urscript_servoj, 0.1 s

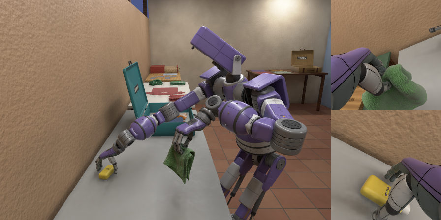R joints 89 9 -67 33 20 -59 74, 719 -189 29, 6 -4 -100, 81 -59 7, 81, tips 15 -1 124, 21 94 125, 4 95 125, -13 95 122. L joints 95 65 -67 143 38 -86 75, 458 178 261, 24 0 -97, -97 0 -24, 5, tips 14 -39 123, 20 -60 126, 3 -59 125, -13 -55 122. Torso joints 427. Base. Camera 831 977 683, -35 -90 -28, -93 37 -2
servoj([1.5529, 0.1489, -1.1755, 0.5699, 0.3444, -1.0344, 1.2972]) # right
rq_move(40) # right
set_thumb([0.015, -0.001, 0.124]) # right
set_index([0.021, 0.094, 0.125]) # right
set_middle([0.004, 0.095, 0.125]) # right
set_ring([-0.013, 0.095, 0.122]) # right
servoj([1.6520, 1.1264, -1.1765, 2.5033, 0.6547, -1.4978, 1.3024]) # left
rq_move(240) # left
set_thumb([0.014, -0.039, 0.123]) # left
set_index([0.020, -0.060, 0.126]) # left
set_middle([0.003, -0.059, 0.125]) # left
set_ring([-0.013, -0.055, 0.122]) # left
set_torso([0.427])
set_base([0.000, 0.000, 0.0000])

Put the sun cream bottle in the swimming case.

servoj([1.5503, 0.1290, -1.1750, 0.5259, 0.3400, -1.0051, 1.2959]) # right
set_thumb([0.015, -0.002, 0.124]) # right
rq_move(255) # left
set_thumb([0.018, -0.066, 0.110]) # left
set_index([0.020, -0.041, 0.118]) # left
set_middle([0.004, -0.050, 0.121]) # left
set_ring([-0.012, -0.053, 0.122]) # left
set_base([0.000, 0.000, 0.0001])
